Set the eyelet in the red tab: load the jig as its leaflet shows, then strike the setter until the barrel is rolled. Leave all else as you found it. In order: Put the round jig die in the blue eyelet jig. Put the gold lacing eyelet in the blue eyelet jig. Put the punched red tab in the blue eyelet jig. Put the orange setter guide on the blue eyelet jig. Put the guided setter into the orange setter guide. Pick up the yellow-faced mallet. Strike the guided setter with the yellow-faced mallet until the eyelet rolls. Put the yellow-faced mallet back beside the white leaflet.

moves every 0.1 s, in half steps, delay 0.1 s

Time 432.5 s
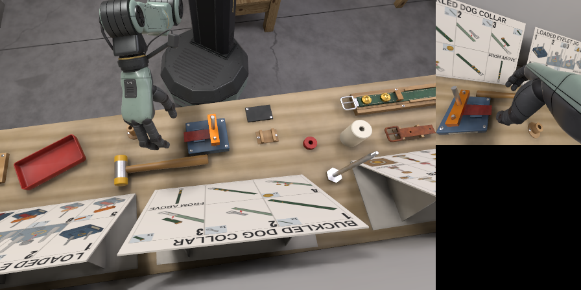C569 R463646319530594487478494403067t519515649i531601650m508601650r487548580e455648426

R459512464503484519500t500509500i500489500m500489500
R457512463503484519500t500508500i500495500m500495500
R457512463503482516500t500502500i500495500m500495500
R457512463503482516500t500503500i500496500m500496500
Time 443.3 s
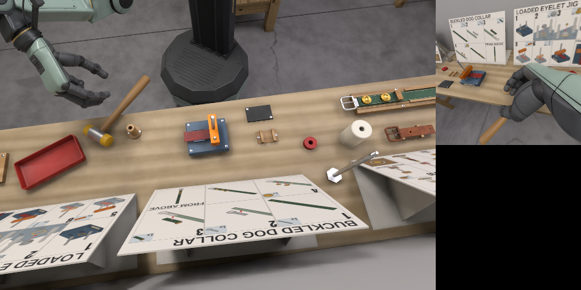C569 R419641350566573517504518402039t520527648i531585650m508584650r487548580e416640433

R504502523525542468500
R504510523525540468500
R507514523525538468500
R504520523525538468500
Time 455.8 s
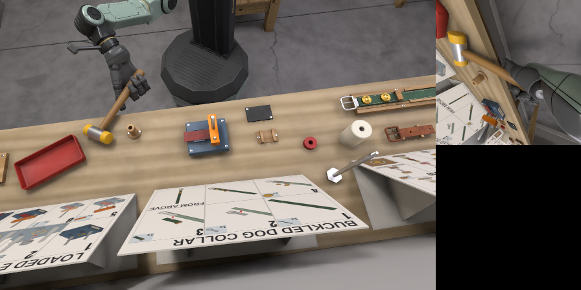C569 R438665358572489431499599483000t580615594i529555595m507550584r484552583e442676472

Rm500500496r500500498
hold
Ri500499497r500500497
hold
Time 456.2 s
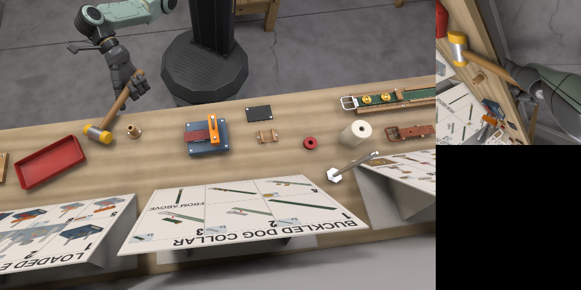C569 R438665358572489431499599483000t580615594i529555594m507549583r484551582e442676472

hold
Ri500499497r500500497
Rm500501496
hold
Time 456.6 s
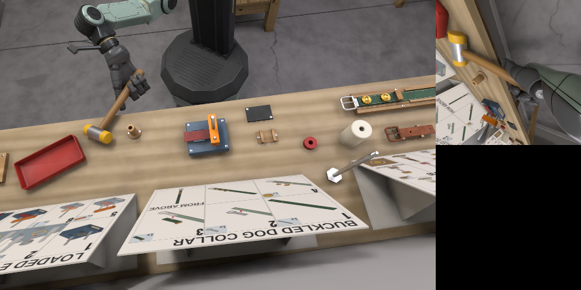C569 R438665358572489431499599483000t580615594i529554594m507549582r484550581e442676472

Ri500499497r500500497
Rm500500496
hold
Ri500499497r500500497
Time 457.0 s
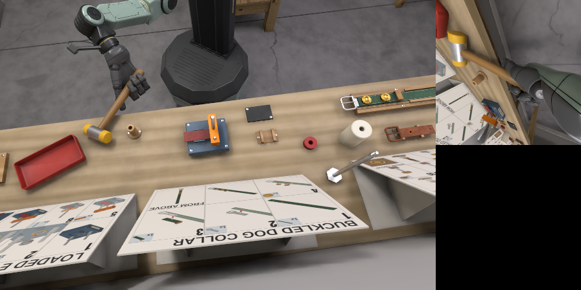C569 R438665358572489431499599483000t580615594i529553593m507548581r484550580e442676472

hold
hold
Ri500499497m500501496r500500497
hold
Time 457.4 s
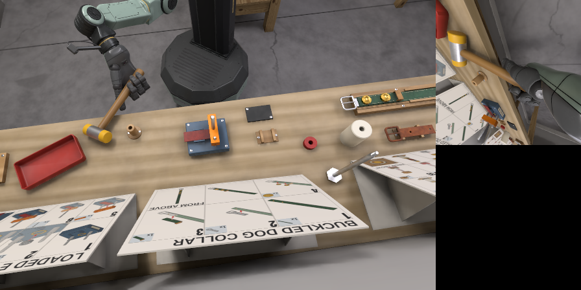C569 R438665358572489431499599483000t580615594i529553592m507548581r484549580e442676472

hold
Ri500499497m500501496r500500497
R501488502
R501468502
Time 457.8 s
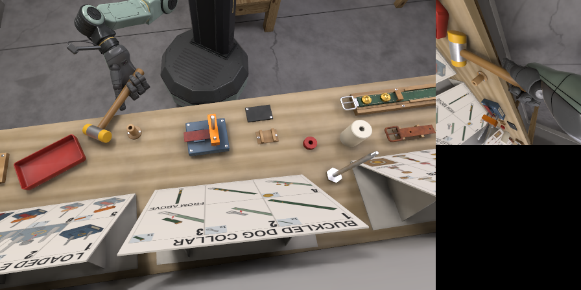C569 R438665358572489431499599483000t580615594i529552592m507547580r485548579e442676472

R503456497497500505500i500499497m500501496
R507452489493496516500r500501497
R514460483491494529500
R519476479487494537500m499501496
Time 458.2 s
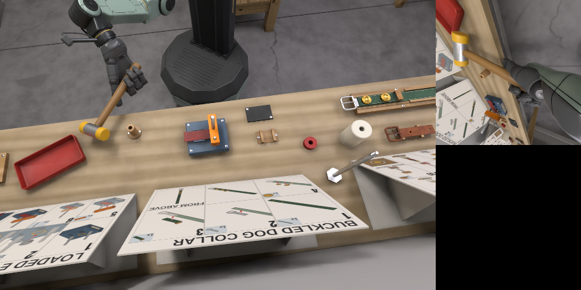C569 R439657357573493433493598482000t579616594i529552591m507547578r485546578e441675469

R520488477485492541500r499501497
R520490477485492541500
R520490480485492541500
R518492482487492543500i500499497m500501496r500501497
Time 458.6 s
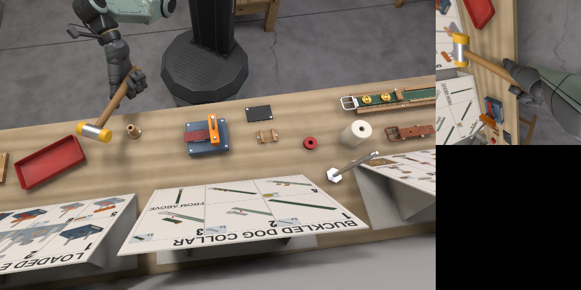C569 R444655352577509437467590473000t579616594i529552591m507546578r484546577e442673463

R518488482487492543500
R518486482487492543500r500501497
R517486483487492543500r500501497
R515486484487490543500m500501496r500501497
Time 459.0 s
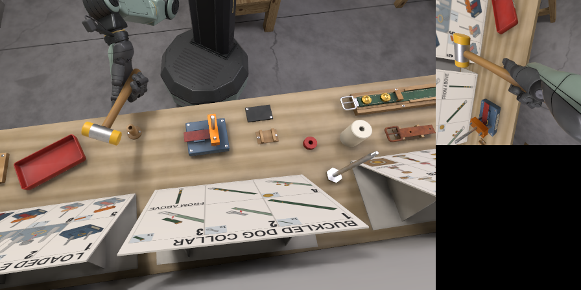C569 R448654348576528441444574463000t579616594i529551591m507545577r485545576e445672459

R517486486487490540500t500499501r500501497
R515484487487492540500t498500500r500502497
R514482488488492542500m499502496r499502496
R515480490488492542500
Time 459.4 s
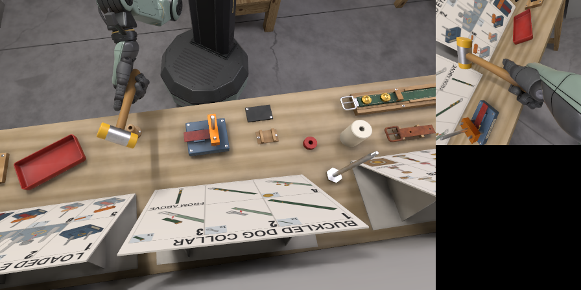C569 R451652345569547445428551453000t578615595i529552591m507544576r485544574e449671456

R515482490488492542500
R515482490490492540500r500502496
R515480493489492539500t498501500m500502496
R513478494489492539500t494502500
